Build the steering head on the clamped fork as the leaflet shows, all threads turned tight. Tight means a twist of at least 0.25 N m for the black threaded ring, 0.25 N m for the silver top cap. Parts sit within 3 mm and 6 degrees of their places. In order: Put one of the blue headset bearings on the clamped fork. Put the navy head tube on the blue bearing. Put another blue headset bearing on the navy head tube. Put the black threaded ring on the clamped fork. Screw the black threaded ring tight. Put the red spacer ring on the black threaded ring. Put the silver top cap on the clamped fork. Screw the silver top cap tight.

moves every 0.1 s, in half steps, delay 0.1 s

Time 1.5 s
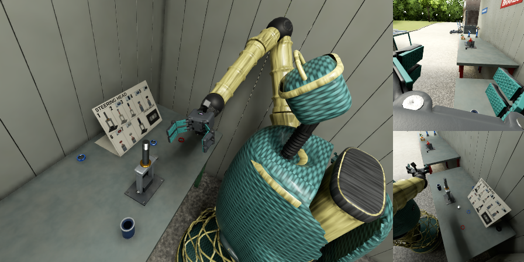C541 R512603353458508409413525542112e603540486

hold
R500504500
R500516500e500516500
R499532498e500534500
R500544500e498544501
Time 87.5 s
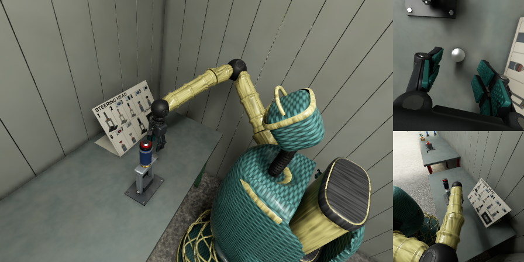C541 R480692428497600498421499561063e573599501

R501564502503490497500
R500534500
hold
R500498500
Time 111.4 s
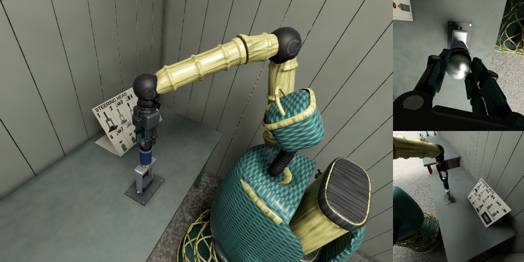C541 R476637382499600500578500438037e583538420

R500498496500460500500e481522565
R500498500500436500500
R499500503501420502500
R500500500503408501500
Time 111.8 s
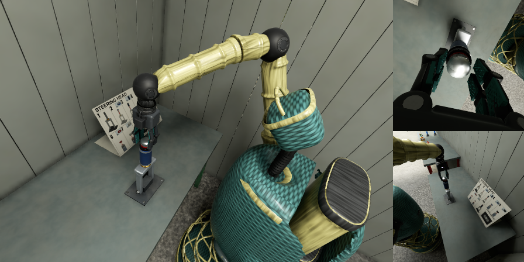C541 R475636382499600500595500469049e580542432

R500500500502400499500
R498502501500398500500
R499502503500396500500
R501500502502394499500
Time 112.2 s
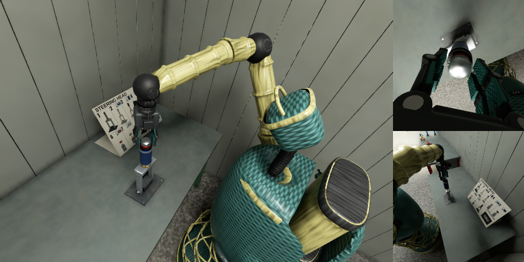C541 R475637382499600500590501544049e573552449

R500500500503396501500
R499500498500396500500
R500500500500396500500
R500502500502396499500
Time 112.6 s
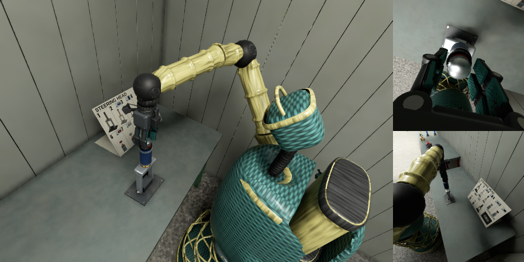C541 R476636382499600500530501595049e565564463

R500502500502400499500
R500500500502406499500
R500500500501410502500e479536522
R500502500500406500500
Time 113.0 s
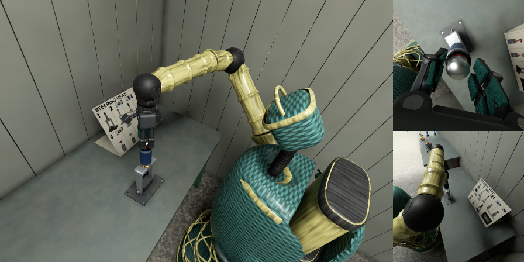C541 R476636382499600500457500590049e557576471

R500500500502400499500
R498502501502396499500
R500502500502396499500
R502500499503398501500
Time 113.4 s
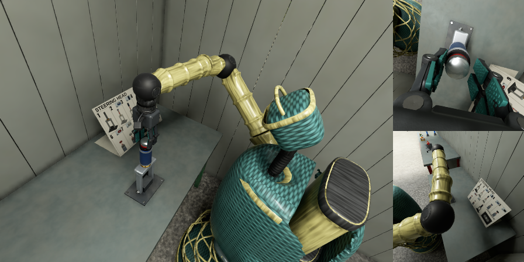C541 R475636382500600500406500535049e551586476

R500502500501396502500
R500502500502394499500
R500502500502396499500e466558508
R499500498502396499500
